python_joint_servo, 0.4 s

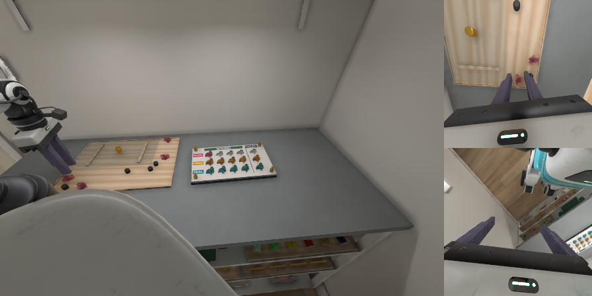R joints -8 136 51 107 -34 102 -130, 292 -231 383, 0 0 -100, 0 100 0, 128. L joints 90 127 -90 80 -89 89 -77, 67 734 69, 1 0 -100, -49 -87 0, 34. Torso joints 326. Base. Head 43 39. Camera 133 58 486, 57 53 -63, 68 -73 0
right.servo_j([-0.144, 2.377, 0.897, 1.868, -0.585, 1.788, -2.276])
right.gripper.move(0.128)
left.servo_j([1.567, 2.222, -1.579, 1.391, -1.558, 1.559, -1.348])
left.gripper.move(0.034)
torso.move(0.326)
base.move(0.000, 0.000, 0.000)
head.move(0.750, 0.681)

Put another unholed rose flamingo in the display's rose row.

left.servo_j([1.586, 2.225, -1.661, 1.296, -1.558, 1.491, -1.491])
